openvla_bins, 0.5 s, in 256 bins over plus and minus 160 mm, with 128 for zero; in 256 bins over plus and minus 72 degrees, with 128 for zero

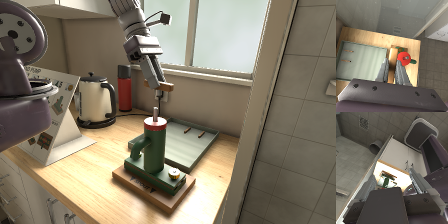R -213 56 -36, 20 73 65, -97 22 5, 94. L -29 -80 484, 38 92 7, -53 28 -80, 21. Base. Camera 375, 6 -94 -35

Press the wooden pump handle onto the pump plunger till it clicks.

128 128 128 128 128 128 255 126 130 121 127 130 129 1 128 128 128
